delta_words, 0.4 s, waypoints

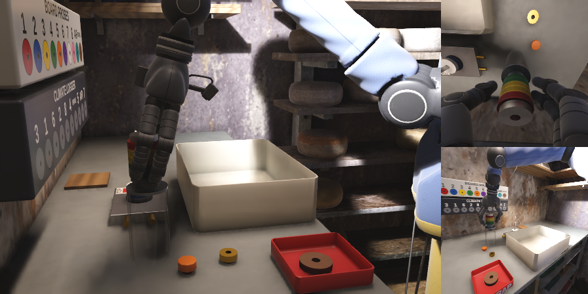R -125 189 650, -27 96 -5, 18 0 -98, 68, tips 0 -46 177, 15 44 178, -15 44 178. Base. Camera 1222, 0 24 97, 100 1 0

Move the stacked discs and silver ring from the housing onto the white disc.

R down 4 away 1 tipaway 0 close 1t500502500i500498500m500498500 B500500500
